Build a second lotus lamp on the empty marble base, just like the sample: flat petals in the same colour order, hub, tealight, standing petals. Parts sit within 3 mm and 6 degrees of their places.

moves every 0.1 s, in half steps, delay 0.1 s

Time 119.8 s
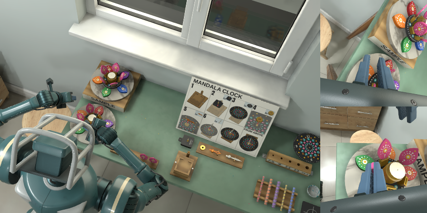C560 R432920461444564553532458585003e516907383 L414912495537578550591459496016e327883436

hold
R500502500500500500513
hold
hold
hold
R500500500
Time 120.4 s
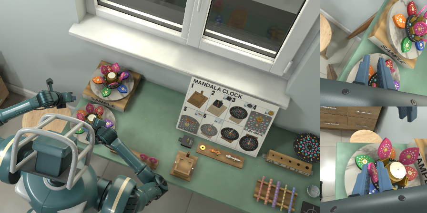C560 R432920461444564553532458585016e516907383 L414912495537578550591459496016e327883436

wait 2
R495474489
R496452478498500499500
R521446466494500498500
R546462462490500498500
R539478471491500499500
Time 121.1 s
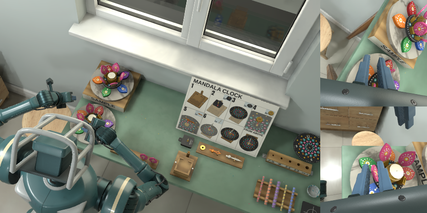C560 R433913457445565552532459585016e518905384 L414912495538578550591459496016e327883436

hold
R501500498
hold
hold
hold
R544502482491502499532
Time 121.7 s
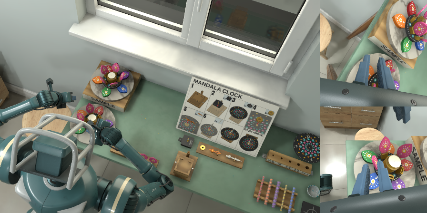C560 R438910454445567549532462587016e522904382 L414912495537578550591459496016e327883436

R588504464483504496500
R613504454479504495500
R611504453479502495500
R611502453478502497500
R611502453478502497500e560458435
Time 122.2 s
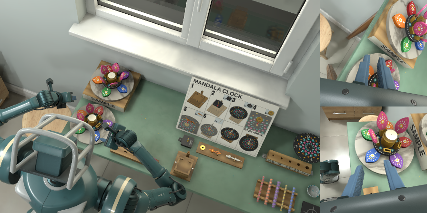C560 R461911444448576540534475591048e540895369 L414912495538578550591459496016e327883436

R611504453477502494500
R611506453477502494500
R610508455478504497500
R607514455478504497500
R596518460479502495500
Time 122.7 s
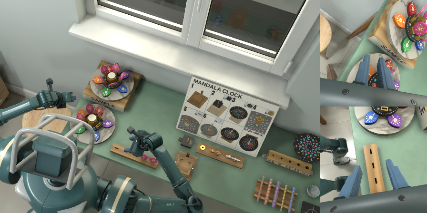C560 R490912432452584526536492593048e552882351 L414912495538578550591459496016e327883436

R579520467483502496500
R548514480490502498500
hold
hold
hold
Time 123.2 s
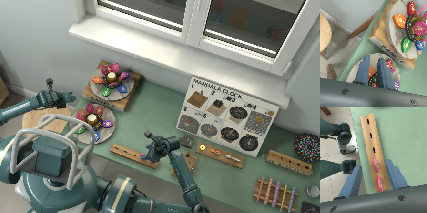C560 R504915427454587518537500593048e555878346 L414912495537578550591459496016e327883436

hold
R495520504
R490536508502500501500
R494542505
R499534502
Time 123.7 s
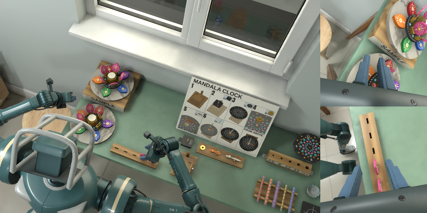C560 R503919427454587519537500593048e554880346 L414912495537578550591459496016e327883436

R500530500
R500530500
R500520500
hold
hold
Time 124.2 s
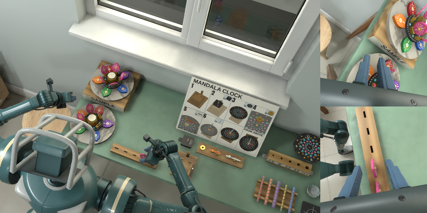C560 R503927428453586519537500593048e553882345 L414912495537578550591459496016e327883436

hold
R500500500500500500460
R500500500500500500460
R500500500500500500460
R500500500500500500465
hold
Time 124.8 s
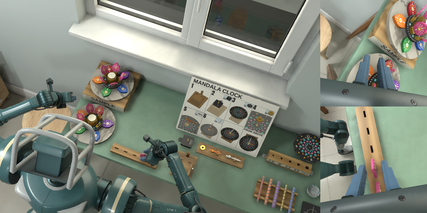C560 R503927428454586519537500593025e553882345 L414912495537578550591459496016e327883436

hold
hold
hold
hold
hold
R500480500
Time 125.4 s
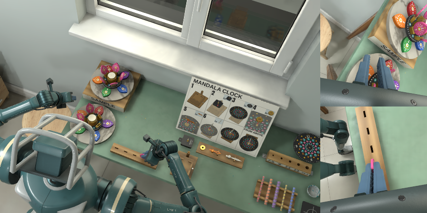C560 R503927428453586519537500593003e553882345 L414912495537578550591459496016e327883436

R497462505
R482460522496506502500
R464474545489514505500
R447486565485520507500
R437490576487524508500
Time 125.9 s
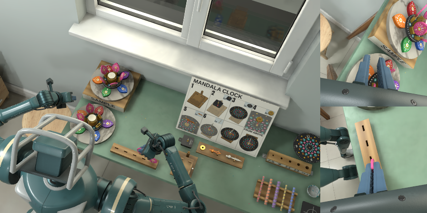C560 R496920436453586517545507589003e550886357 L414912495537578550591459496016e327883436

R434490581486526510500
R434488581488526511500
R434486581488524511500
R434486581488524511500
R433486582488526511500
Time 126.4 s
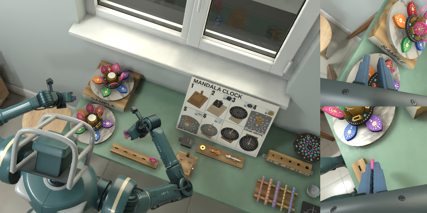C560 R478916457449584517562522576003e538891381 L414912495537578550591459496016e327883436

R433486582488526511500
R433484582488524511500
R434484581489524512500e432494570
R434480581489526512500
R436480575491526513500
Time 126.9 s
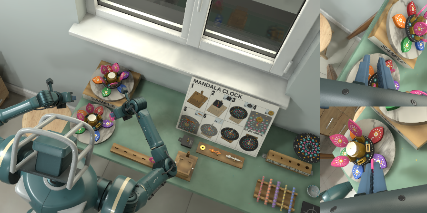C560 R462913476445582519573535559003e525890397 L414912495537578550591459496016e327883436

R448504547494518508500
R462532515498510506500
R481532499
hold
hold
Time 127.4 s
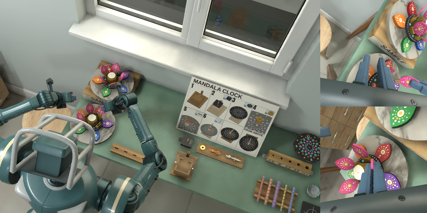C560 R452915483443579522577541549003e514890404 L414912495537578550591459496016e327883436

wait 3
R500502500
R500506497498500499500
R498506496
R498506496
R498504499
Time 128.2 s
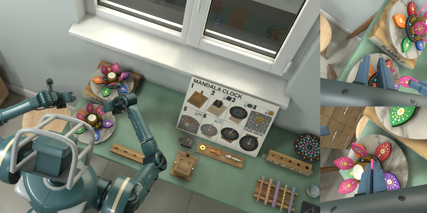C560 R452916483443580522577541549003e514890404 L414912495537578550591459496016e327883436

R498506499
R498506499
R497508498
R497508498
R497508498
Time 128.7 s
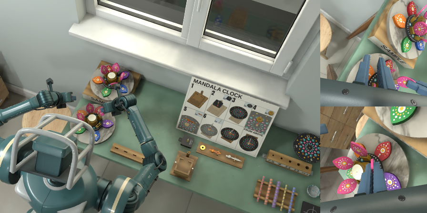C560 R451918482443580522577541549003e514891403 L414912495537578550591459496016e327883436

hold
hold
hold
R498504499
R498506499
R497508498
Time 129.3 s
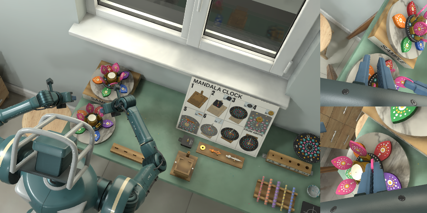C560 R451919482443580522577541549003e514892403 L414912495537578550591459496016e327883436

R497508498
R497508498
hold
R498504499
hold
hold
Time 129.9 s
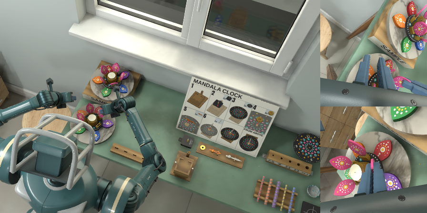C560 R450921482443579522577541549003e513892402 L414912495537578550591459496016e327883436

R498504499500500500513
hold
hold
hold
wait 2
R510474507
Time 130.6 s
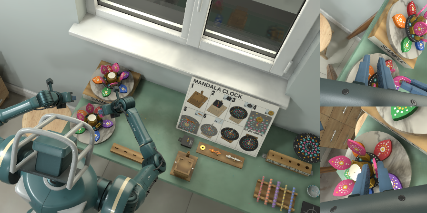C560 R450921482443579522577541549016e513893402 L414912495537578550591459496016e327883436

R521452508500498500500
R542452493502494497500
R552466475505488493500
R540482477
hold
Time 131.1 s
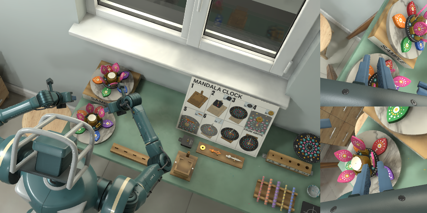C560 R459912479444580521575538554016e520889401 L414912495537578550591459496016e327883436

hold
hold
R535504468503490495532e524510473
R569506436510482490500
R587504421511480488500
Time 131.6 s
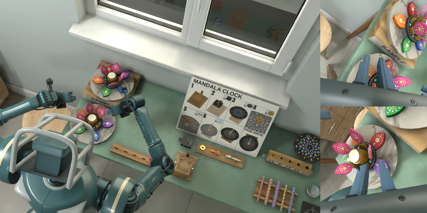C560 R464912475445581519573535558025e522889399 L414912495538578550591459496016e327883436

R582502421510480490500
R582502421510478490500
R582502418510476490500
R580500417511476491500
R578500416511478491500
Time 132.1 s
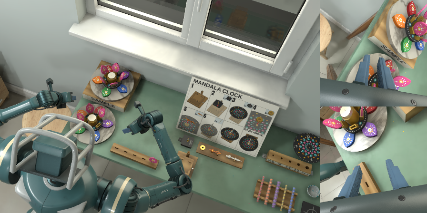C560 R486913454450584518564522574048e540889380 L414912495538578550591459496016e327882436

R578502416512476489500
R576502416512476489500
R576506416514474490500
R574508418514474490500
R566512427513476492500e522454406
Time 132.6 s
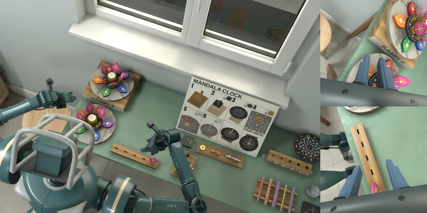C560 R508914430453587518546506589048e554879348 L414912495538578550591459496016e327882436

R553512442511480495500
R533508467
R512502489501496498500
hold
hold
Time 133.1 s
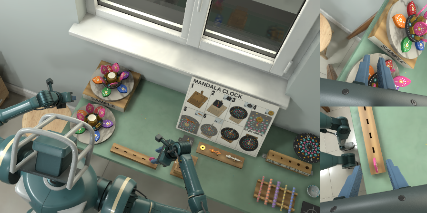C560 R515915422454587519537500593048e556873338 L414912495537578550591459496016e327882436

R493520503
R488536506500502503500
R489540505
R496534502
R500532500
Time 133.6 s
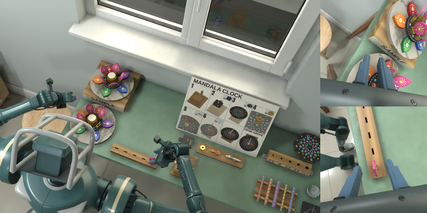C560 R514922423453586519538500592048e555875339 L414912495537578550591459496016e327882436

R502530501
R500520500
hold
hold
hold
R500500500500500500460
